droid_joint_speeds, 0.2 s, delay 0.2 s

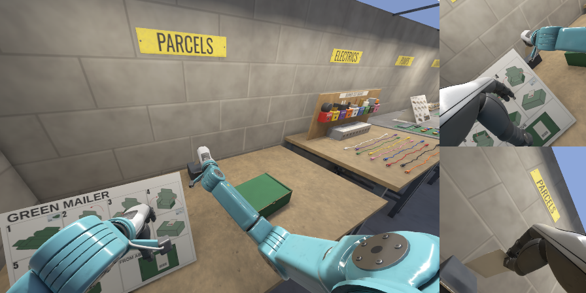R joints 36 18 -8 90 -41 -39 46, 701 -389 194, 70 -44 -56, 56 -14 82, 0, tips 15 37 124, 21 47 124, 4 52 124. L joints 63 5 -59 117 21 -102 57, 456 -67 186, 10 -14 -98, -94 32 -14, 83, tips 15 2 124, 21 -96 125, 4 -96 125. Torso joints 258. Base. Head -39 27. Camera 159 -58 563, 70 -56 -45, -63 -78 0

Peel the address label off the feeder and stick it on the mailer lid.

[0.00, 0.00, 0.00, 0.00, 0.00, 0.00, 0.00, 1.00, 0.000, 0.000, 0.000, 0.000, 0.000, 0.000, 0.000, 0.000, 0.000, 0.00, 0.00, 0.00, 0.00, 0.00, 0.00, 0.00, 0.14, 0.000, 0.000, 0.000, 0.000, 0.000, 0.000, 0.000, 0.000, 0.000, 0.000, 0.000, 0.000, 0.00, 0.00, 0.00]
